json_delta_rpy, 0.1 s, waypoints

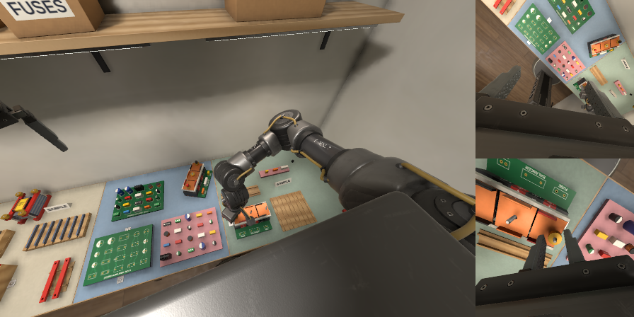R 339 -95 101, 0 0 -100, -55 83 0, 31. L 421 290 558, 0 0 -100, 50 -87 0, 110. Base. Head -20 52. Camera 121 -26 794, 58 -21 -79, -34 -94 0

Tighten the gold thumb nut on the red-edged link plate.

{"right": {"position": {"x": 0.2, "y": 0.3, "z": 0.0}, "rotation": {"roll": 0.0, "pitch": 0.0, "yaw": 0.2}, "grip": 0.26}, "left": {"position": {"x": 0.0, "y": -0.3, "z": 0.2}, "rotation": {"roll": -0.3, "pitch": 0.0, "yaw": -0.8}}, "base": {"forward": 0.1, "left": 0.0, "turn_left": 0.0}, "head": {"pan": -0.2, "tilt": -0.1}}
